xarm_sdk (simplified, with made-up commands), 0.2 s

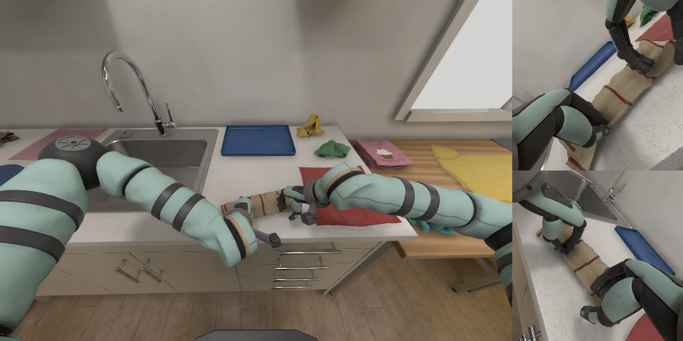R 424 -87 951, -10 11 -99, 86 51 -3, 25, tips 12 20 104, 18 58 105, 3 58 105. L 426 24 926, 23 -6 -97, -97 -7 -23, 0, tips 13 -36 102, 17 -46 105, 4 -43 102. Base. Head 0 35. Camera 153 -1 1364, 73 0 -68, 0 -100 0
right.set_servo_cartesian([424.1, -86.9, 951.3, -178.3, -8.4, 120.4])
right.set_gripper_position(268)
right.move_thumb(12.4, 20.4, 104.3)
right.move_index(17.9, 58.4, 105.0)
right.move_middle(3.1, 58.4, 104.9)
left.set_servo_cartesian([426.2, 23.8, 926.4, -166.6, -4.4, -86.8])
left.set_gripper_position(0)
left.move_thumb(12.7, -36.3, 102.4)
left.move_index(17.2, -45.6, 105.0)
left.move_middle(4.1, -42.8, 102.5)
base.move(0.0, 0.0, 0.0)
head.move(0.0, 35.0)

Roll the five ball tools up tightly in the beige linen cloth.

right.set_servo_cartesian([424.1, -86.7, 951.1, -178.3, -8.4, 120.4])
right.set_gripper_position(270)
right.move_thumb(12.5, 20.1, 104.4)
right.move_index(17.8, 58.5, 105.0)
right.move_middle(3.2, 58.5, 104.8)
left.set_servo_cartesian([426.4, 23.9, 926.0, -166.7, -4.4, -86.8])
left.move_thumb(16.5, -61.1, 88.4)
left.move_index(16.4, -25.6, 94.6)
left.move_middle(4.2, -37.4, 99.7)
base.move(0.1, -0.1, 0.0)
